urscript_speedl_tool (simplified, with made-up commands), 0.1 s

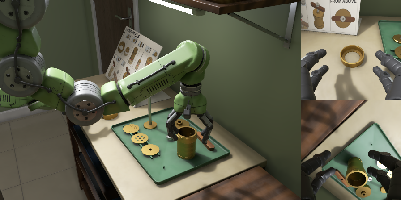R 101 536 764, 0 100 0, -98 0 20, 70, tips 18 -46 146, 18 40 142, -18 40 142, -18 -40 142. L -253 617 1107, 68 46 57, 61 6 -79, 95, tips 18 55 146, 18 -56 147, -18 -55 147, -18 55 147. Base. Camera 683, -2 47 88, 100 3 0

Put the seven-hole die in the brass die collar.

right: speedl(in_tool([-0.169, 0.162, 0.012, 0.01, -0.02, -0.62]), a=5)
right: rq_move(127)
right: set_thumb([0.000, -0.010, 0.016])
right: set_index([0.000, 0.003, 0.025])
right: set_middle([0.000, 0.003, 0.025])
right: set_ring([0.000, -0.003, 0.025])
left: speedl(in_tool([-0.015, 0.001, -0.032, -0.02, 0.68, -0.18]), a=5)
left: rq_move(63)
left: set_thumb([0.000, 0.000, 0.000])
left: set_index([0.000, 0.000, 0.000])
left: set_middle([0.000, 0.000, 0.000])
left: set_ring([0.000, 0.000, 0.000])
set_base([0.000, 0.000, 0.00])
